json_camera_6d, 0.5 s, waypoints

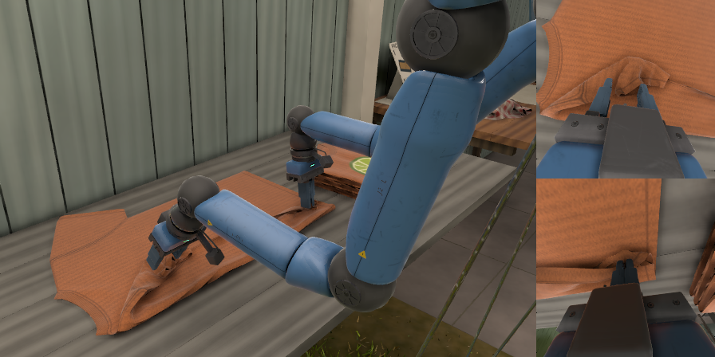R 105 63 1339, 9 94 33, 69 -30 66, 4. L -214 161 1041, -41 58 71, 69 -30 65, 47. Base. Camera 652, 0 -91 -42
{"right": {"position": [0.105, 0.063, 1.339], "rotation": [-0.717, -0.170, 0.676, 0.691, -0.303, 0.656], "gripper": 0.004}, "left": {"position": [-0.214, 0.161, 1.041], "rotation": [-0.590, -0.760, 0.273, 0.693, -0.302, 0.654], "gripper": 0.047}, "base": [0.000, 0.000, 0.000]}

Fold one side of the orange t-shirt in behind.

{"right": {"position": [0.105, 0.064, 1.340], "rotation": [-0.717, -0.169, 0.676, 0.691, -0.303, 0.656], "gripper": 0.006}, "left": {"position": [-0.213, 0.180, 1.047], "rotation": [-0.569, -0.787, 0.240, 0.693, -0.302, 0.655], "gripper": 0.047}, "base": [0.000, 0.000, 0.000]}
